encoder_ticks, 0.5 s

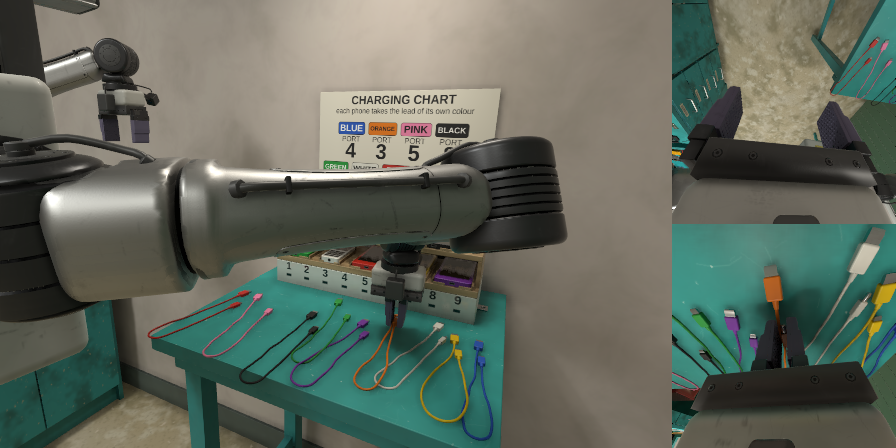R joints 97 47 -116 94 93 -69 30, 551 -291 37, 0 0 -100, 27 -96 0, 11. L joints 128 68 -97 112 114 -110 57, 400 366 358, 0 1 -100, 16 -99 -1, 94. Torso joints 248. Base. Camera -54 -552 383, 80 54 -24, 56 -82 3
3149,2581,731,3123,3108,1262,2391,11,3499,2820,946,3325,3349,792,2697,94,248,0,0,2048

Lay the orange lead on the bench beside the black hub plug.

3291,2645,760,3253,3174,1143,2452,9,3499,2820,946,3324,3348,791,2696,94,248,0,0,2048
